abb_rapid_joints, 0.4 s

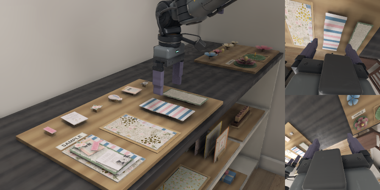R joints 4 0 -7 98 0 -101 7, 451 -196 1066, 0 0 -100, 0 -100 0, 94. L joints -33 1 -7 103 9 -70 18, 210 214 907, 0 0 -100, 34 -94 0, 94. Torso joints 727. Base. Camera -410 716 1224, 76 -51 -40, -55 -84 1
T_ROB_R: MoveAbsJ [3.7,-0.4,-7.0,97.6,0.1,-101.3,6.9], vmax, fine, tool0;
T_ROB_R: g_MoveTo 94.0;
T_ROB_L: MoveAbsJ [-32.7,1.0,-7.3,102.6,9.1,-69.7,18.1], vmax, fine, tool0;
T_ROB_L: g_MoveTo 94.0;
Set_torso [727.3];
Set_base [0.0,0.0,0.0];

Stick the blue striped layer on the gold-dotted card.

T_ROB_L: MoveAbsJ [-28.8,-0.7,-5.5,91.9,7.2,-62.9,18.0], vmax, fine, tool0;
Set_base [-0.2,0.1,0.0];
